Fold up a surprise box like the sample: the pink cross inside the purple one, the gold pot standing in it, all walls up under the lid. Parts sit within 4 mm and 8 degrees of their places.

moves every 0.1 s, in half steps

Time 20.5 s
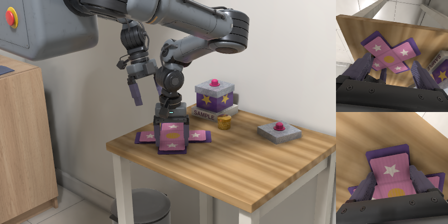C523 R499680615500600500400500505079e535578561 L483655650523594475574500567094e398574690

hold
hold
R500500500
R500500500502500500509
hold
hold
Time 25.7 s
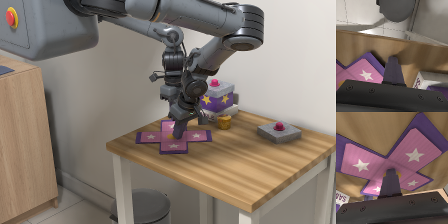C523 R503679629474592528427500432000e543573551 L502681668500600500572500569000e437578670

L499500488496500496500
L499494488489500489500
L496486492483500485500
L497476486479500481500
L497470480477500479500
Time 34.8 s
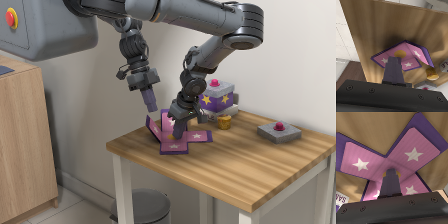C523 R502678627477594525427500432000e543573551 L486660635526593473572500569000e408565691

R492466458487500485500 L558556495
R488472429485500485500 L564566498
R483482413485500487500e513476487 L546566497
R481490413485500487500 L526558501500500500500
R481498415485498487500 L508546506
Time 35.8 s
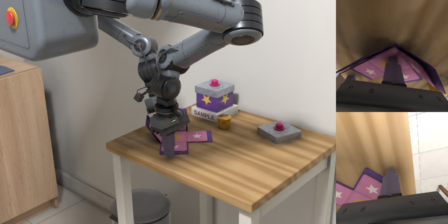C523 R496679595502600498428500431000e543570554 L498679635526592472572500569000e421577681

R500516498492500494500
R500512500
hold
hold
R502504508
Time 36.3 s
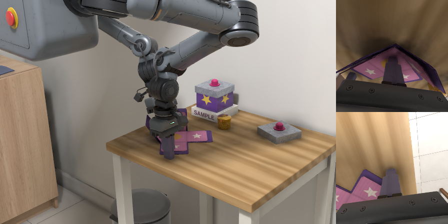C523 R496681595504600496428500431000e541572557 L498679635526592472572500569000e421577681

R501504516
R501504520
R501504518502502498500
R501502514
R499498510
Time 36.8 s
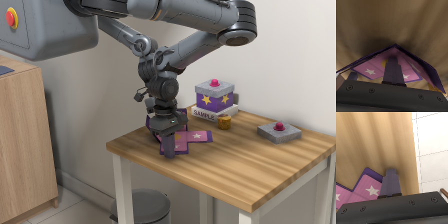C523 R496681597505600495428500431000e540572558 L498679635526593472572500569000e421577682

R500492508e500490506
R500484506
R500476508
R499470510
R499466514
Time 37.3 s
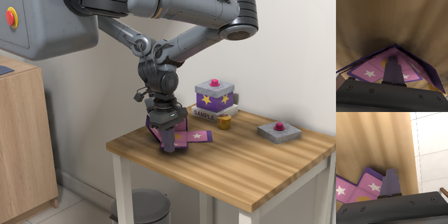C523 R496675598505600495427500431000e540569559 L498679635526593472572500569000e421577681

R501470514
R504488498504500502500
R507510480506500506500
R507532476508500506500
R507544484508500506500
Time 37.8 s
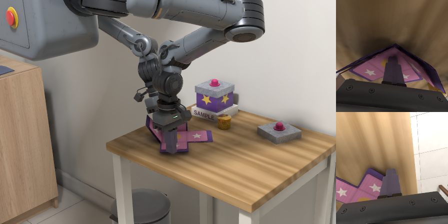C523 R498677595501600499428500431000e543569554 L498679635526593472572500569000e421577681

R504536496
R502520504
R499508514502500502500
R499502514504500504500
R499496516511500511500e513492477
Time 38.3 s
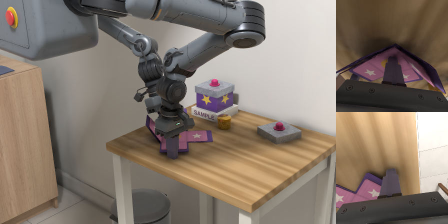C523 R498681597498600502427500431000e543571551 L498679635526593472572500569000e421577681

R497486516519500517500
R499474510523500519500
R499466516523500521500
R501464526523500523500
R500464536523500521500
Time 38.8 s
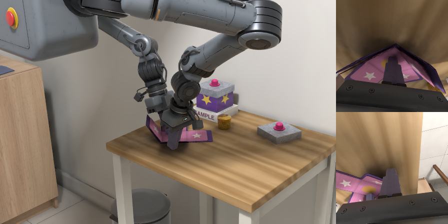C523 R498673601478595522428499431000e549568534 L498679636526593473572500569000e421577682

R499468546521500517500
R499474556515500513500
R499482556508500508500
R501488558e494496542
R499498558e489500551
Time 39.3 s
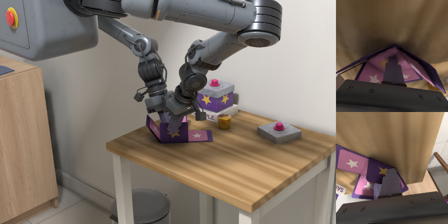C523 R499667616470590531428500431000e550567535 L498679636526593473572500569000e421577682

R499510556e485508551
R500516540e486510539
R499512522
R500494496
R500474472
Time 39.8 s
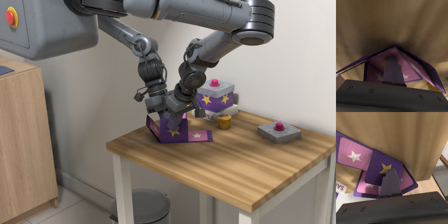C523 R499668622470590531428500431000e547568543 L498679636526593473572500569000e421577681

R504460456498500498500
R513458455496500496500
R541468478492500492500
R570480508487500489500e503464524
R580500532485500487500e493472554
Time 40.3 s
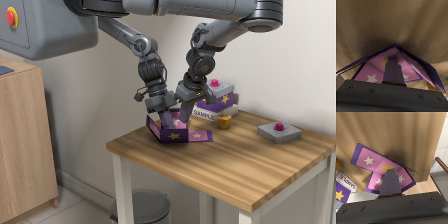C523 R510659617477594524428500431000e551560538 L498679636526593473572500569000e421577681

R580522544485500485500e482490571
R575532548485500483500e474500579
R573534550485500485500e468504580
R571538550485500485500e457510584 Le504500498
R568544546485500483500
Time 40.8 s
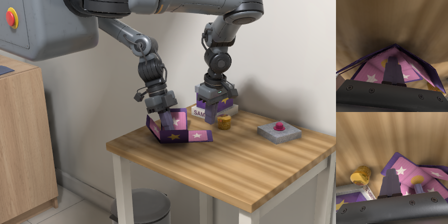C523 R531669631491599510428500431000e543559559 L498679636526593473572500569000e421577682

R550548531485500483500
R531552516485500485500
R516544505485500485500
R506532498487500485500
R502520496493500490500
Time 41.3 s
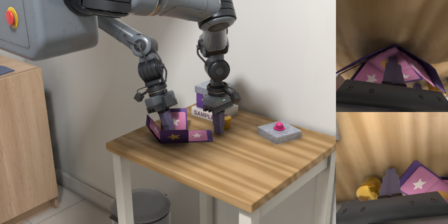C523 R538680634504600496428500431000e528567576 L498679636526593473572500569000e421576682

R500512496
hold
hold
R490504501
R482504505
R480504505500498502500
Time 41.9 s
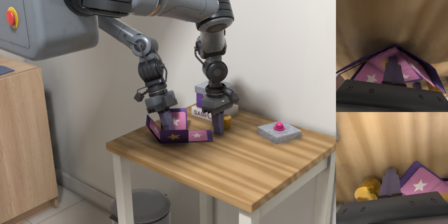C523 R537681634505600495428501431000e527568578 L498679636526593473572500569000e421576682

R484504503
R490502501
R492498500
R494490500
R494484500
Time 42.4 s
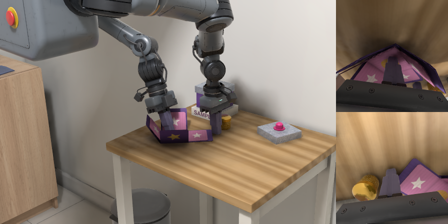C523 R536679635505600495428500430000e527567578 L498679636526593473572500569000e421576682

R492480500
R490474499
R484468499
R484470499
R502490496502500504500
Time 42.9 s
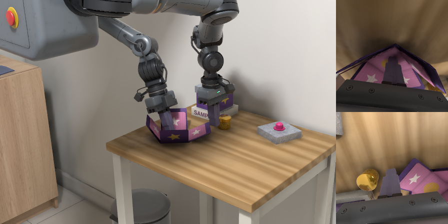C523 R534672635505600495428501430000e530562576 L498679636526593473572500569000e421576682

R521514491506500506500
R523534487508500506500
R513542491506500506500
R502536496504500504500e496516498
R494522500
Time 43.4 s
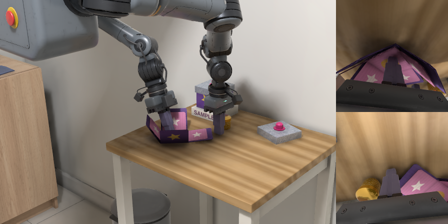C523 R537680633500600500428500430000e532567573 L498679636526593473572500569000e421576682

R488508499502500502500
R486500497504500504500
R488494497509500511500
R492486500517500517500
R488476499521500521500
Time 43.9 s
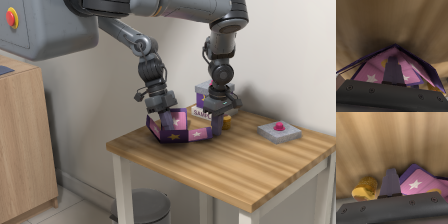C523 R535679633492599508428500430000e537567567 L498679636526593473572500569000e421576682

R480468499521500521500
R472466498521500523500
R464468498521500523500
R454472497519498519500
R444478497513498515500
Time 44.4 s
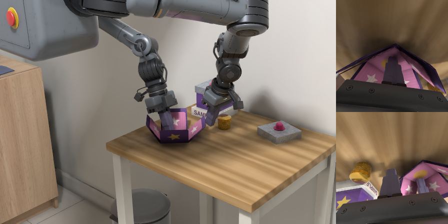C523 R528670633474592528428501430000e546565550 L498679636526593473572500569000e421576682

R442484499508500508500
R442488499
R438500499e495504510
R440512499e493506514
R454516499e491514514
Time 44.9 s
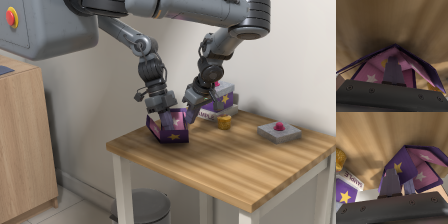C523 R511668634470590531428500430000e546567549 L498679636526593473572500569000e421576682

R474512499
R502492498
R526472497
R544460494498500498500
R549458491496500498500
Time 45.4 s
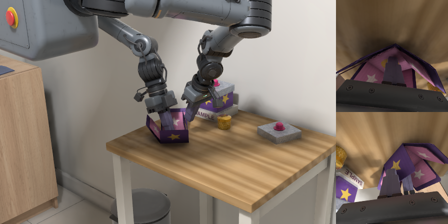C523 R514664633471591531428501430000e547564548 L498679636526593473572500569000e421576682

R529460484494500496500
R509466476494500496500
R499480484
hold
hold
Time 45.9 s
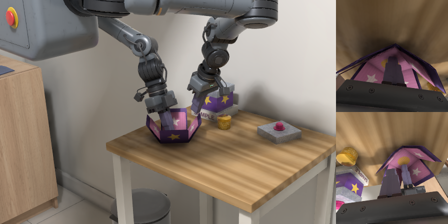C523 R518657629473592528428500430000e549559545 L498679636526593473572500569000e421576682

hold
R500502498500500498500
R502500500500502498540 L494512500
R510492507500516500540 L494502500
R519488515500530502540 L494484500
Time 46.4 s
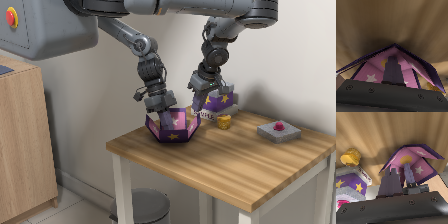C523 R520656630476592530423500437009e549559544 L497678635526593473572500569000e421576682

R533494524502536500540e500502500 L498458500
R548504537502536500540e496506508 L502438502500500500540
R556510541502536500530e493512516 L502436502498500498540
R554512539502538500500e493512518 L496444504496500498540
R554514537502538500500 L477452521496500498540
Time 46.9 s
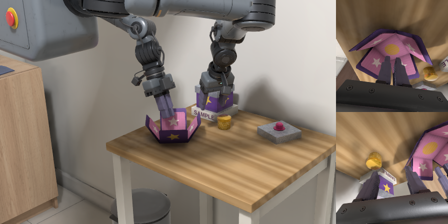C523 R533658640488592537405501468060e548561546 L496663636527592471572500569019e418569686

R554516537502536500500 L460458542496500496540
R544520534502536500500 L445472555496500496538
R533524526500538500500 L443482557496500496500e423476524
R521524513500538500500 L449490549494500496500
R510522503502534498500 L462494540
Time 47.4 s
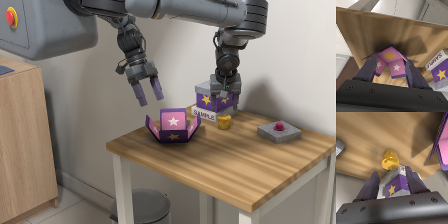C523 R543663647502592540400500503060e545567551 L483656651531590468572500570064e398563693

R504514498502520498500 L472498527496500498500
R502504498 L485498515496500496500
L494498508
R500500500500500500500
hold
hold
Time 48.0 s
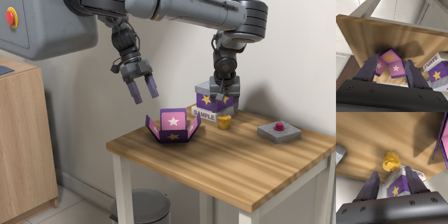C523 R543664647504591541400501509060e544569551 L480656654533588466572500569064e392562694

R500520508
R501540514
R499546510500500502500
R500540506
R500530502
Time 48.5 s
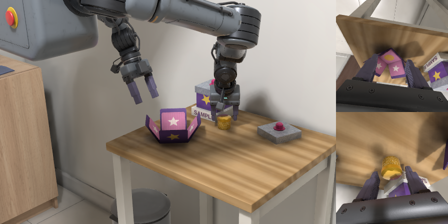C523 R543673649504591540400500509060e541574555 L479656654533588467572500569064e392562694

R500518500
R500508500
R500502500
hold
R500500500500500500495
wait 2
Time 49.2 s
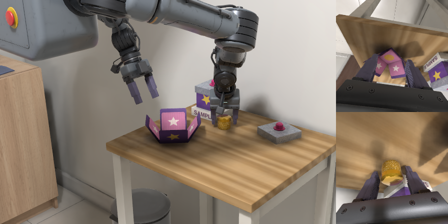C523 R543676649504591541400500509060e540576555 L480656654533588467572500569064e392562694

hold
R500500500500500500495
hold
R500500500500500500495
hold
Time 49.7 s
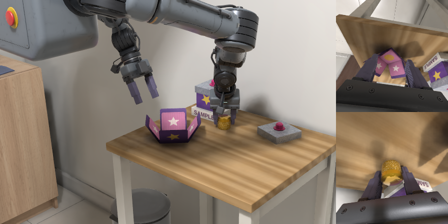C523 R543676649504591541400500509046e540576555 L480656654533588467572500569064e392562694

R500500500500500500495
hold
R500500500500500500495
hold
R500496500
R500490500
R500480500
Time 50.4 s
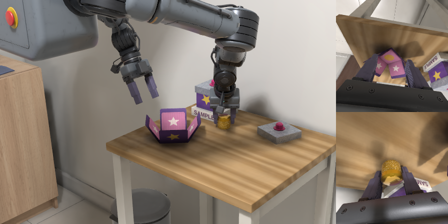C523 R543675649504591541400500509046e540575555 L479656654533588467572500569064e392562694

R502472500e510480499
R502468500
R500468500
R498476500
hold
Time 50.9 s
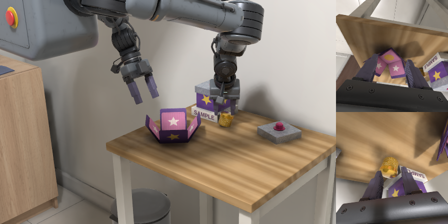C523 R543667649504591541400500509041e543571553 L480656654533588466572500569064e392562694

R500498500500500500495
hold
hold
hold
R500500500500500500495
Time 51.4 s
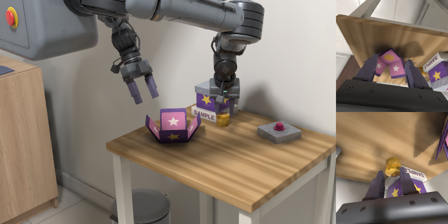C523 R543667649504591541400500509036e543570553 L480656654533588467572500569064e392562694

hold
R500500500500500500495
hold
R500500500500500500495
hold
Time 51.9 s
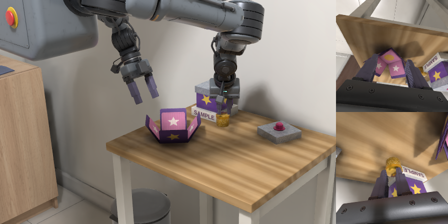C523 R543667649504591541400500509021e543570553 L480656654533588467572500569064e392562694

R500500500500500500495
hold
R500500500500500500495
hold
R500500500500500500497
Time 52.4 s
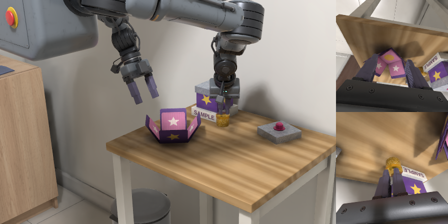C523 R543667649504591541400500509011e543570553 L480656654533588467572500569064e392562694

hold
R500498500500498500540
R500490502500488500540
R498482504500478500540
R499474512502472500540
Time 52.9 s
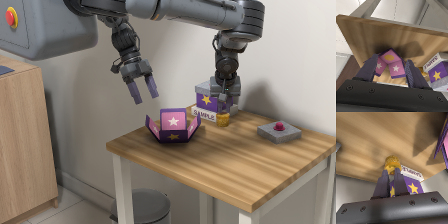C523 R543665649500591541400500500022e543569553 L480656654533588467572500569064e392562694

R501474520502470500538
R501488520500470500500
R499508514500470500500
R498516506502470500500
R498514502502472500500
